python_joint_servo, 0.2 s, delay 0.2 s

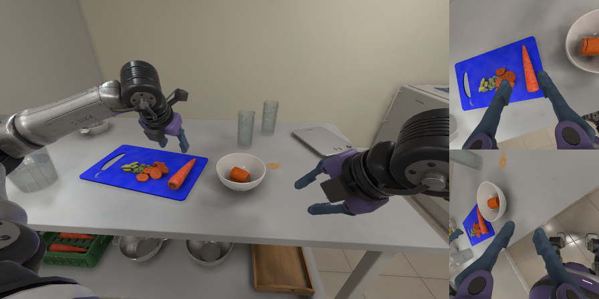R joints 78 16 -67 111 -112 83 -62, 438 64 1048, 30 49 -82, -39 -73 -57, 36. L joints 52 81 -33 129 -111 98 56, 423 427 1052, 44 23 -87, 31 -95 -10, 49. Torso joints 219. Camera 114 50 1330, 70 47 -54, 56 -83 0
right.servo_j([1.364, 0.282, -1.163, 1.944, -1.959, 1.448, -1.078])
right.gripper.move(0.036)
left.servo_j([0.902, 1.416, -0.574, 2.255, -1.937, 1.717, 0.979])
left.gripper.move(0.049)
torso.move(0.219)

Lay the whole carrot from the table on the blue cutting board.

finish()
